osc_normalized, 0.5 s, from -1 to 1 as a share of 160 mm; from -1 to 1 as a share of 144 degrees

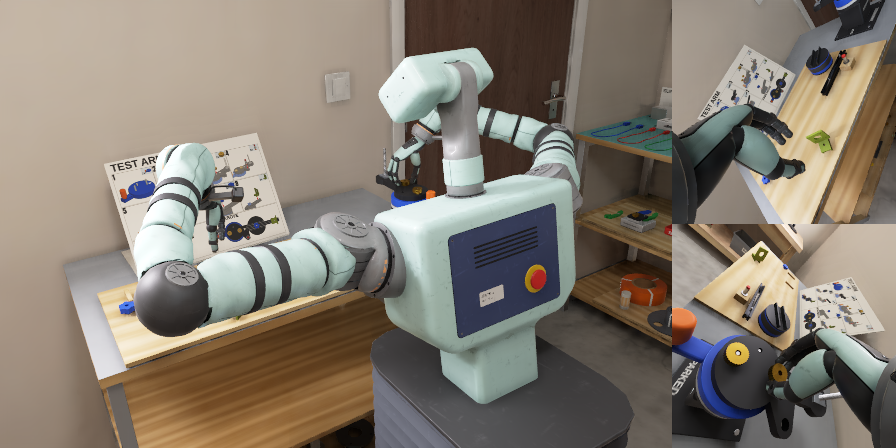R 539 -216 161, 0 -1 -100, 32 95 -1, 23, tips 13 21 104, 17 57 105, 3 57 104. L 340 360 230, 0 0 -100, -91 42 0, 32, tips 12 -17 105, 20 -62 106, 6 -62 105. Base. Camera -638 628 692, 80 -43 -41, -49 -87 -5

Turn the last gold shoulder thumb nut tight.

[0.001, -0.003, -0.004, -0.002, 0.001, 0.403, 0.30, 0.003, -0.016, 0.000, -0.003, 0.016, 0.001, 0.000, 0.006, 0.000, 0.003, -0.002, 0.000, 0.000, 0.000, 0.000, 0.19, 0.000, 0.000, 0.000, 0.000, 0.000, 0.000, 0.000, 0.000, 0.000, 0.000, 0.000, 0.000]
